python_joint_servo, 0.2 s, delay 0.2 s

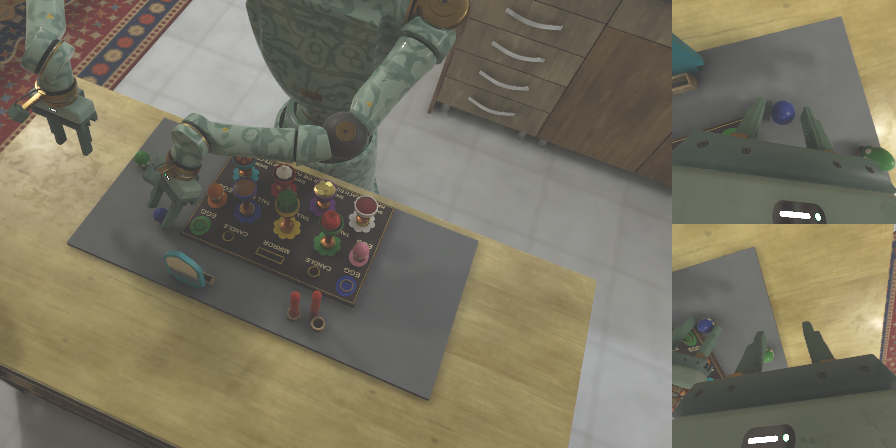R joints 126 54 -124 94 -106 81 13, 569 -352 162, 13 -1 -99, -1 -100 1, 50. L joints 77 -11 -81 61 61 -78 -113, 589 -164 53, 45 -26 -85, -50 -87 0, 50. Torso joints 226. Base. Camera 1069 330 1096, -50 -12 -86, -37 92 9
right.servo_j([2.202, 0.951, -2.164, 1.638, -1.847, 1.417, 0.224])
right.gripper.move(0.050)
left.servo_j([1.344, -0.194, -1.410, 1.071, 1.064, -1.363, -1.965])
left.gripper.move(0.050)
torso.move(0.226)
base.move(0.000, 0.000, 0.000)

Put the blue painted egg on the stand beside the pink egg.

left.servo_j([1.316, -0.202, -1.429, 1.030, 1.027, -1.306, -1.988])
